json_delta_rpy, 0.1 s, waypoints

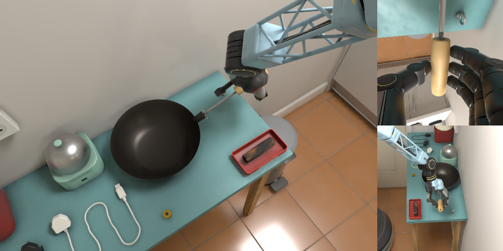R 762 95 148, 42 -18 -89, 82 50 29, 26, tips 0 -26 176, 30 23 178, 0 23 178, -30 23 178. Base. Camera 189 244 894, 50 5 -86, -3 -100 -7

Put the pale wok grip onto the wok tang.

{"arm": {"position": {"x": -3.7, "y": 8.1, "z": -2.0}, "grip": 0.08, "thumb": {"thumb_x": 0.0, "thumb_y": 13.6, "thumb_z": -4.4}, "index": {"index_x": 0.0, "index_y": -6.9, "index_z": -2.3}, "middle": {"middle_x": 0.0, "middle_y": -4.7, "middle_z": -1.6}, "ring": {"ring_x": 0.0, "ring_y": -7.8, "ring_z": -2.1}}, "base": {"forward": 0.4, "left": 0.0, "turn_left": 0.0}}
